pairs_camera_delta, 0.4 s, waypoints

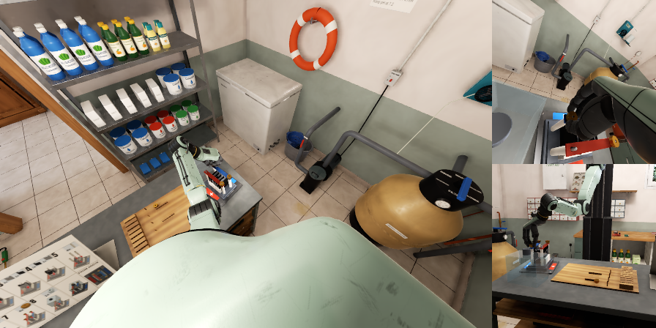R -193 0 955, 0 58 82, 93 -29 21, 14, tips 19 39 148, 30 74 149, 7 72 149, -13 51 67. Base. Camera 940, 0 -58 -82

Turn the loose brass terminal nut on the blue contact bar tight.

position x=+1 y=-1 z=-1 rotation rx=+0.0 ry=-6.9 rz=-9.7 grip=+3 thumb thumb_x=+0 thumb_y=-2 thumb_z=+0 index index_x=+0 index_y=+1 index_z=+0 middle middle_x=+0 middle_y=+2 middle_z=+0 ring ring_x=+0 ring_y=-1 ring_z=+0 | base forward=+0 left=+0 turn_left=+0.0
